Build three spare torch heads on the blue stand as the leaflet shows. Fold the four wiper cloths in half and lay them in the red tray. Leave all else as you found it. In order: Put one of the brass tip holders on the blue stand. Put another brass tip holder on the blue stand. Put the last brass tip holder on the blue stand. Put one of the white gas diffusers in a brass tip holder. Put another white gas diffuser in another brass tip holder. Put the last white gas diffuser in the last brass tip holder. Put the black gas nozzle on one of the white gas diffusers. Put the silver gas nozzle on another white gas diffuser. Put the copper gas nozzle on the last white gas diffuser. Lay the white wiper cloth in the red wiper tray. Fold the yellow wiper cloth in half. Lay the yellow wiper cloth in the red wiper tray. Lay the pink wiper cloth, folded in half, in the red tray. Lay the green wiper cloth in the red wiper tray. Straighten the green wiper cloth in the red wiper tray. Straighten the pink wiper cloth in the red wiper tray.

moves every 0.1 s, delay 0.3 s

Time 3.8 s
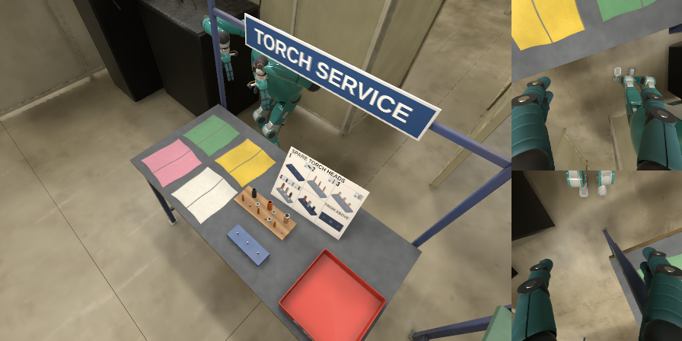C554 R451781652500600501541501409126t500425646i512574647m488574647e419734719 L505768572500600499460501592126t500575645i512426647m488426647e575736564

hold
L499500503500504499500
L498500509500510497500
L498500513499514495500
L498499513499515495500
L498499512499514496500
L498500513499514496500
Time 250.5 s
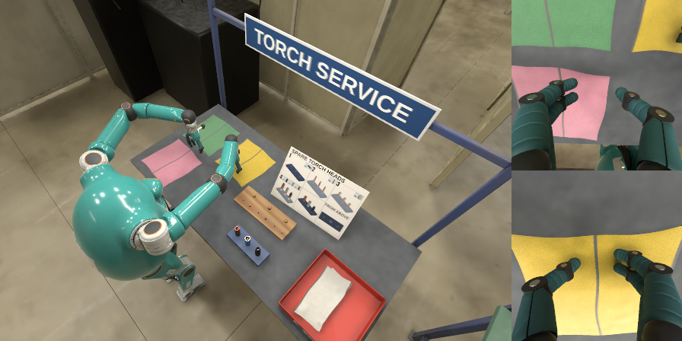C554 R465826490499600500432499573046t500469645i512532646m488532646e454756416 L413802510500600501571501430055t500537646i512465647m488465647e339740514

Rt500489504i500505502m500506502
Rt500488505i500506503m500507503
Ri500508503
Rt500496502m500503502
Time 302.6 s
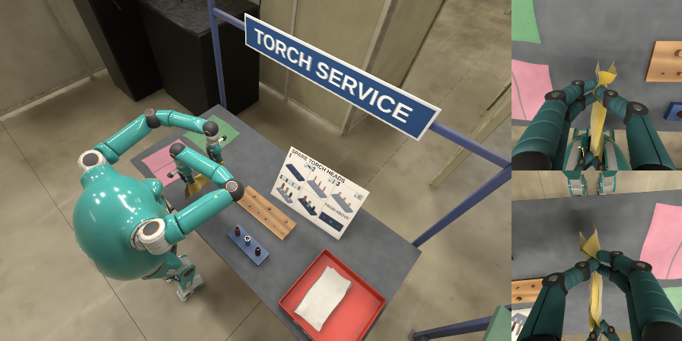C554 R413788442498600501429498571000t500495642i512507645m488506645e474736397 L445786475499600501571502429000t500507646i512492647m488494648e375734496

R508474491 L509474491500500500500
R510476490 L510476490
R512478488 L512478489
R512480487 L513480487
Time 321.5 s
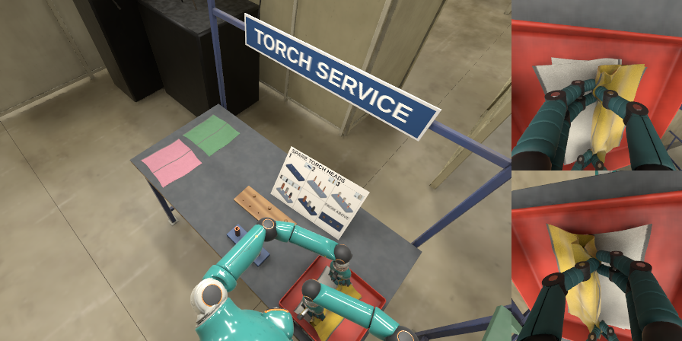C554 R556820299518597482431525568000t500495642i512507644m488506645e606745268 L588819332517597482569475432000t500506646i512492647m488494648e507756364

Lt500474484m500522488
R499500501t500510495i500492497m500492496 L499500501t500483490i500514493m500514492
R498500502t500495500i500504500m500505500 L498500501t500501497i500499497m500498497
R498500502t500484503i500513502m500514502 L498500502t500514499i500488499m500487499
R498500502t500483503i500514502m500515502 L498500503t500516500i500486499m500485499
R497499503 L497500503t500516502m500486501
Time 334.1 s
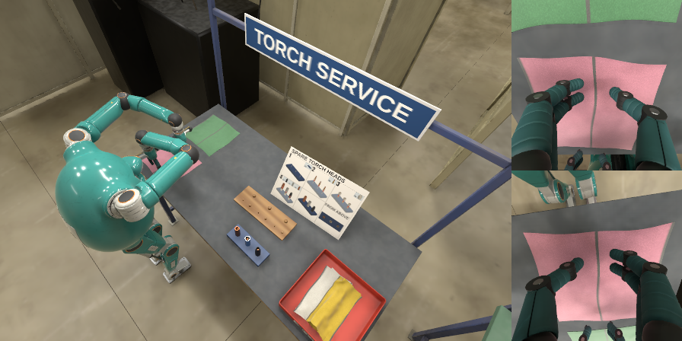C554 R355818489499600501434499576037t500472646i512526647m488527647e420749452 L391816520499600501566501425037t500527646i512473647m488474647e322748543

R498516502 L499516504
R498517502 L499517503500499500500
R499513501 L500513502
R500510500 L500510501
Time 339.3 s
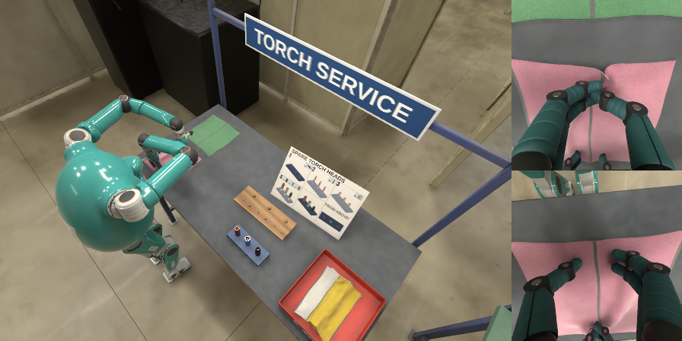C554 R355826491500600501431499572042t500470645i512529646m488529647e419753453 L390825521499600501567501426000t500499640i512500643m488497644e322753543

Rt500509498m500490498
Rt500503500i500495500m500495500 Li500511494
Rt500499502m500499501
Rt500498502i500499501
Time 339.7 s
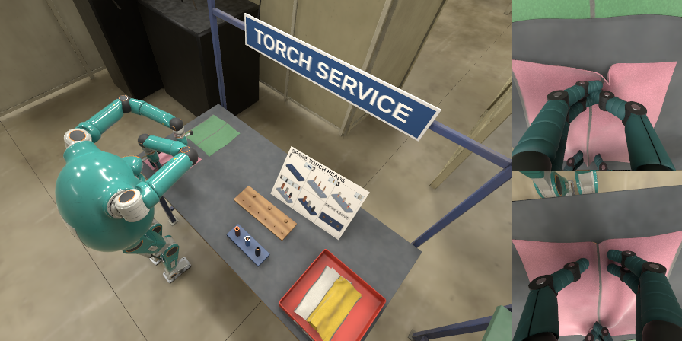C554 R355827491500600500431499572017t500485642i512520645m488518644e419753453 L390825521499600501567501426000t500498640i512500643m488497644e322753543

Rt500497502i500500501m500501501
Rt500495501i500502501m500503501
Rt500493502i500504502m500505502
hold
Ri500505501m500505501
Rt500497501i500505501m500505501
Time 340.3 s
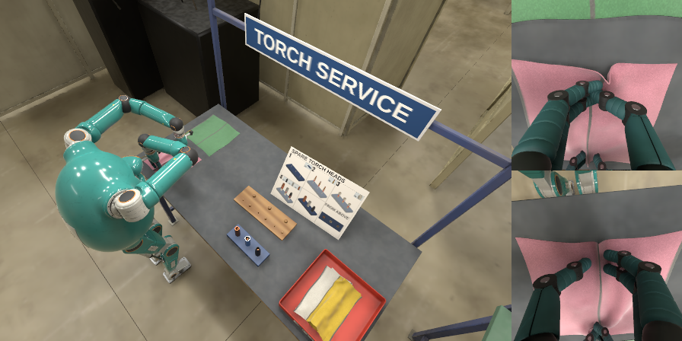C554 R355827491500600500431499572019t500482644i512518645m488518645e419753453 L390825521499600501567501426000t500498640i512500643m488497644e322753543

Rm500505501
Ri500505502
Rt500500501i500502501m500501501 L500500500500499500500t500489493i500509495m500512494
Rt500504499i500498500m500497500 L500498500500497499500t500502499i500497499m500500498
Rt500510497i500494498m500493498 L500495500499497499500t500522504i500485502m500484502
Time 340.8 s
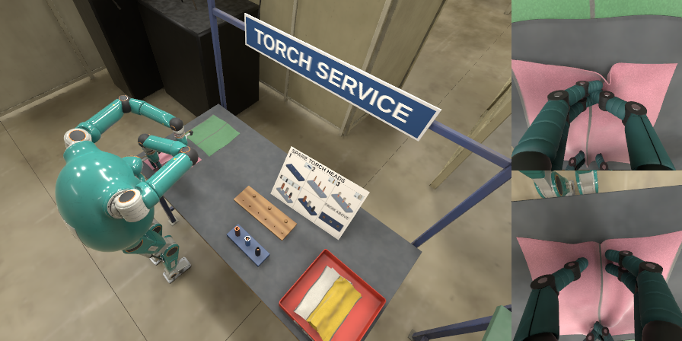C554 R355827491500600500431500572024t500479645i512520646m488520646e419753453 L390825521499600501567501426000t500498640i512500643m488497644e322753543

Rt500516494i500488497m500488496 L500493501t500528505i500478503m500477502
Rt500520491i500484494m500483494 L499492502i500473504m500479503
Rt500514494i500487496 L499492502t500516502m500486501
Rt500507498i500493498m500493498 L499493501
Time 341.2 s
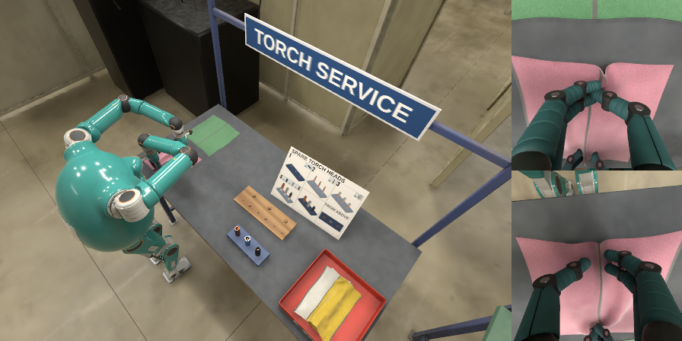C554 R355827491500600500431499572015t500485644i512517645m488517645e419753453 L390824521500600500569500428000t500507642i512494643m488490645e321753543

Rt500502501i500497500m500497500 L499496501t500504500
Rt500498502i500499501m500500501
Rt500497502i500500501m500501501 Lm500499500
Rt500502500i500496499m500497500
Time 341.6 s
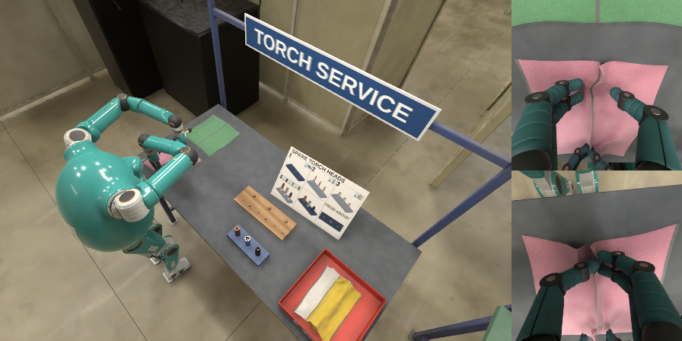C554 R355827491500600500431500572000t500495640i512509644m488508643e419753453 L390820522500600500569500428040t500529645i512472647m488472647e320751544

Rt500511495i500490496m500490497
Rt500516491i500486494m500486494
Rt500516491i500486494m500486494
Ri500486494
hold
Rt500516491
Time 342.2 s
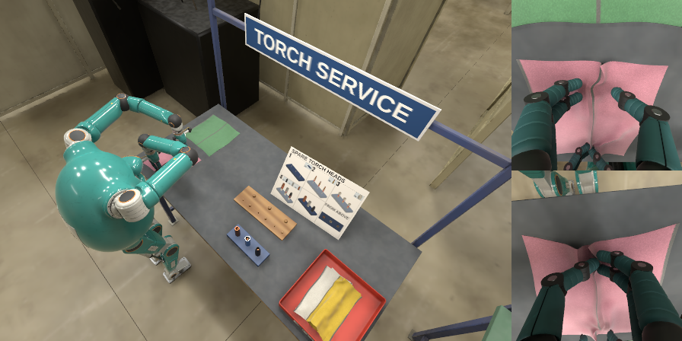C554 R355827491500600500431500572000t500495642i512507644m488507644e419753453 L390820522500600500569500428041t500530645i512471647m488471647e320751544

Rm500486494
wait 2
L499502500t500498500i500502500m500502500
Ri500486493 L499504500500501500500t500497500
Rm500486493 L499507500t500489497i500508498m500508498
L500508500500501500500t500498500i500502500m500502500
L500508500t500491498i500508499m500508499
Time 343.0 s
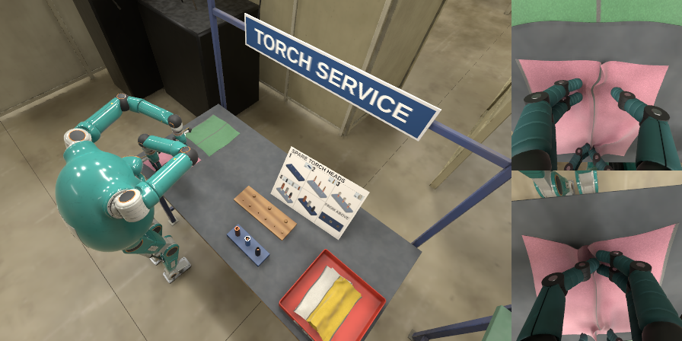C554 R355827491500600500431499572000t500495642i512507644m488506644e419753453 L389821522500600500569500428040t500529645i512472647m488472647e320751544

L500506500t500503501i500498501m500498501
L500504500i500499501m500499501
hold
Lt500502501i500499501
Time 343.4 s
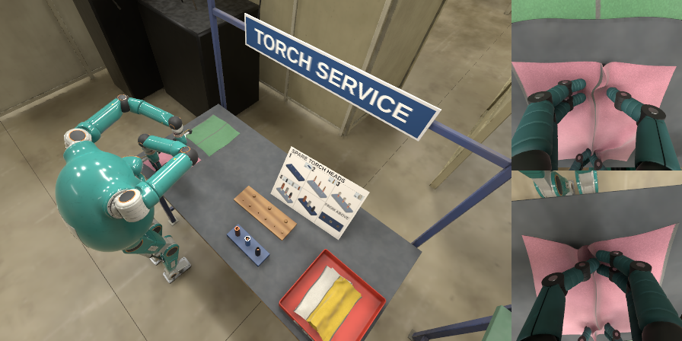C554 R355827491500600500431499572000t500495642i512507644m488506644e419753453 L389824522500600500568500427027t500521644i512478646m488478646e320752544

Lt500497500i500502500m500502500
Lt500498500i500501500m500501500
Lt500497499i500503499m500503499
Lt500492498i500507499m500507499
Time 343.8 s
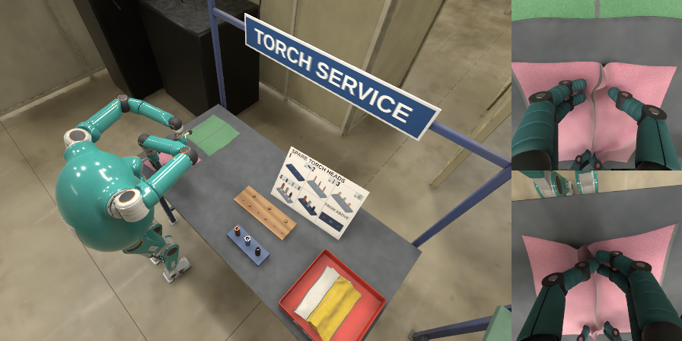C554 R355827491500600500431499572000t500495642i512507644m488506644e419753453 L390825521500600500568500427031t500526645i512478646m488477646e320753544

Lt500499500i500500501m500501500
Lt500493498i500505499m500505499
Lt500488496i500510497m500509497
Lt500485494i500513496m500511496
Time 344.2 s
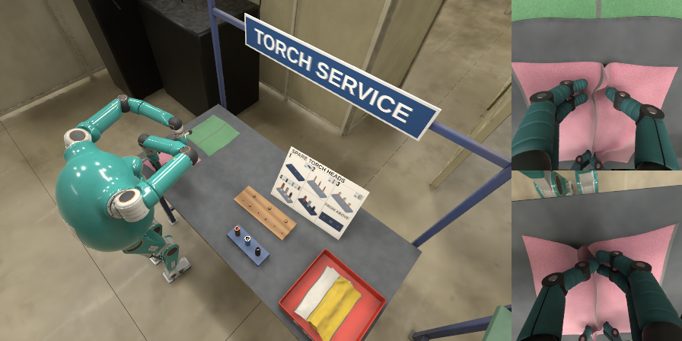C554 R355827491500600500431500572000t500495642i512507644m488506644e419753453 L389825522500600500568501427022t500520644i512480646m488481646e320753544

Lt500487495i500513496m500511496
Lt500491497m500508498
Lt500496500i500506499
Lt500494499i500506499m500506499
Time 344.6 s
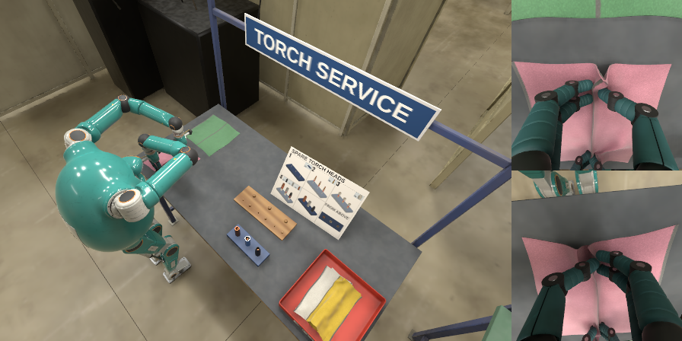C554 R355827491500600500431499572000t500495642i512507644m488506644e419753453 L389825522500600500568500427003t500509640i512488644m488489643e320753544

Lt500489495i500511496m500511496
Lt500487493i500512495m500512495
Lt500486493i500513495m500513495
hold
L500500500
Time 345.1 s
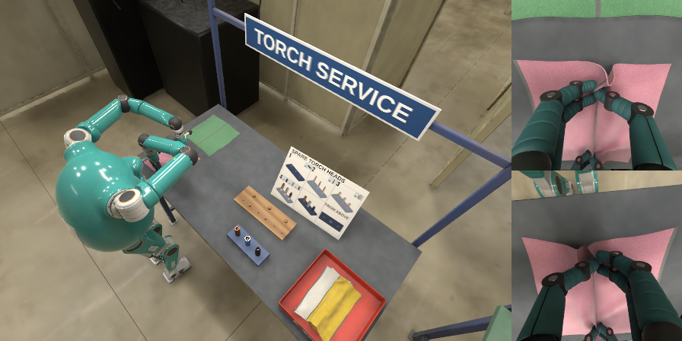C554 R355827491500600500431500572000t500495642i512507644m488506644e419753453 L389825522500600500568500427000t500505641i512493644m488493643e320753544

Lt500485492i500514494m500513494
hold
R500498499 L500498501
R500495499 L500495501m500514494
R500492499500499500500 L500492501
R500490499 L500490501i500515493
